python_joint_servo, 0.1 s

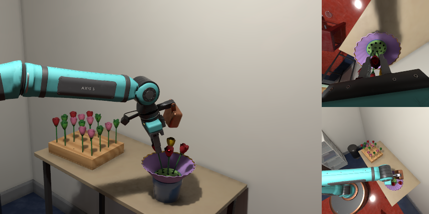R joints 41 -10 109 1 64 9, 485 -362 213, 22 -17 -96, 76 65 5, 24. Base. Camera -539 -761 735, 88 34 -32, 38 -93 6
arm.servo_j([0.711, -0.167, 1.902, 0.011, 1.123, 0.155])
arm.gripper.move(0.024)
base.move(0.000, 0.000, 0.000)

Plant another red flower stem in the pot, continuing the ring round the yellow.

arm.servo_j([0.712, -0.167, 1.903, 0.012, 1.122, 0.154])
arm.gripper.move(0.039)
